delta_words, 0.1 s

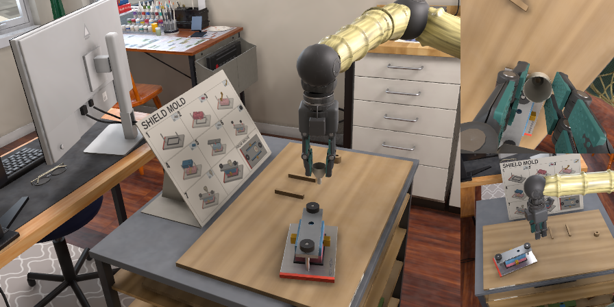R 155 531 949, 1 100 0, 97 -1 -24, 32. Camera 698, -4 46 89, 100 9 0

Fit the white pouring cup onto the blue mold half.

R left 20 down 4 near 57 tipaway 0 close 2
